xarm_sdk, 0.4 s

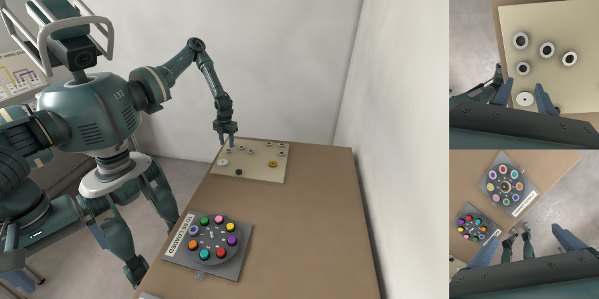R 476 -272 1165, 0 0 -100, -18 -98 0, 110. L 211 446 933, 0 -1 -100, 99 12 0, 45. Base. Camera 866 -233 1542, -58 59 -56, 75 66 -9
right.set_servo_cartesian([475.9, -271.6, 1164.9, -179.8, 0.1, -10.1])
right.set_gripper_position(850)
left.set_servo_cartesian([211.3, 445.5, 932.8, 179.9, 0.4, 96.7])
left.set_gripper_position(346)
base.move(0.0, 0.0, 0.0)

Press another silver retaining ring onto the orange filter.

right.set_servo_cartesian([476.1, -271.6, 1164.5, -179.8, 0.1, -10.1])
left.set_servo_cartesian([202.1, 464.2, 905.1, 180.0, 0.2, 96.8])
base.move(0.0, 0.1, 0.0)
